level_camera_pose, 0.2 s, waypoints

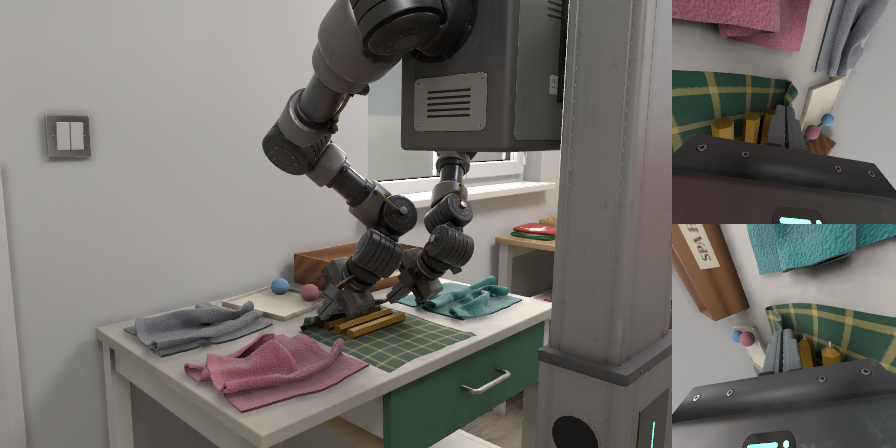R 132 366 1259, -50 68 54, 47 74 -49, 2. L -24 361 1130, -48 71 52, -49 -71 51, 2. Base. Camera 410, 0 15 99, 100 0 0
R533591565450568554547574451002 L494590532452571552451429551002 B500500500

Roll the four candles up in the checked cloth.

R533591565450568554547573451005 L494591533452571551451430551000
